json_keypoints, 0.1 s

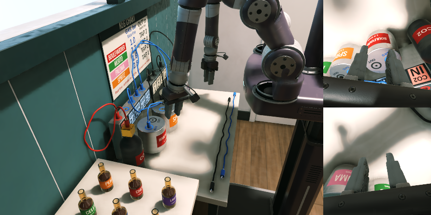R 332 -306 144, 1 6 -100, -64 77 4, 34. L 405 160 222, 19 -7 -98, 64 77 7, 34. Base. Camera 170 891 740, 30 -79 -54, -95 -31 -7
{"right": {"points": [330.3, -313.7, 263.7, 349.4, -327.2, 142.9, 314.6, -285.8, 144.9]}, "left": {"points": [381.5, 168.2, 339.6, 422.1, 181.0, 224.1, 387.4, 139.3, 220.1]}, "base": [0.0, 0.0, 0.000]}

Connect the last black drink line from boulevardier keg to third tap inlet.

{"right": {"points": [318.2, -289.6, 245.9, 321.2, -320.3, 126.8, 280.4, -285.0, 128.9]}, "left": {"points": [353.7, 174.1, 302.7, 376.5, 207.6, 186.5, 337.6, 170.1, 180.8]}, "base": [0.1, 0.0, 0.000]}
